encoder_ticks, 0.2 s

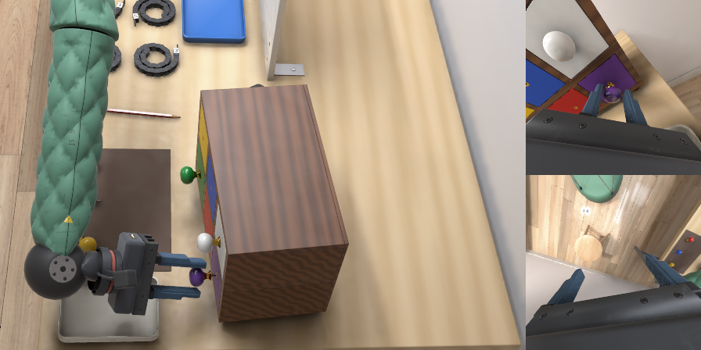R joints 107 27 -85 122 -71 93 -84, 541 48 400, 0 0 -100, 0 100 0, 110. L joints 88 36 -119 78 26 -91 -108, 983 460 73, 45 84 -31, 45 -51 -73, 36. Torso joints 677. Camera 1497 42 1222, -42 43 -80, 61 79 10
3268,2352,1084,3434,1245,3104,1095,110,3048,2462,697,2930,2349,1010,816,36,677

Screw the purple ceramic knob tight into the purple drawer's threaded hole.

3267,2353,1083,3435,1244,3104,1095,110,3004,2479,772,2931,2296,994,1120,36,677
